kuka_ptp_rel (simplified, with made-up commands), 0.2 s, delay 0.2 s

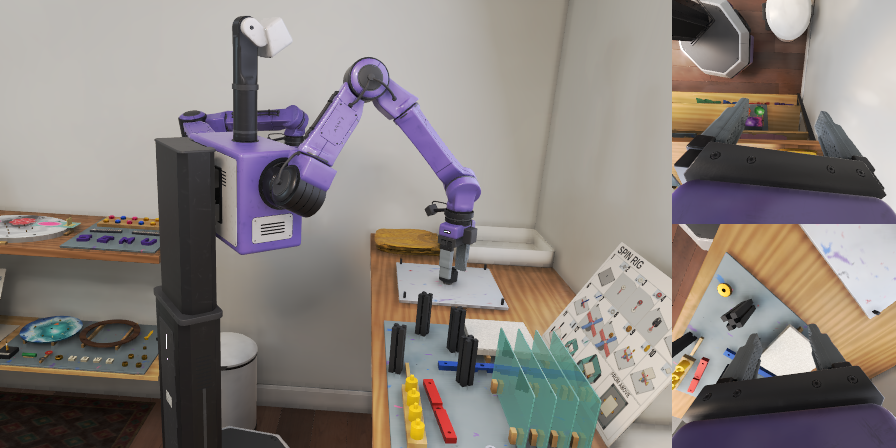R joints 153 0 -26 115 30 -47 49, 427 -397 162, 1 0 -100, 96 28 1, 66. L joints 168 82 24 125 -38 -117 32, 388 352 232, 0 0 -100, 71 71 0, 94. Torso joints 744. Base. Camera -562 -1345 666, 53 80 -29, 84 -54 5

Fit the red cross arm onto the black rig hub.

R: PTP_REL {A1 1.65, A2 2.60, A3 -6.79, A4 1.32, A5 -1.09, A6 0.97, A7 -2.11}
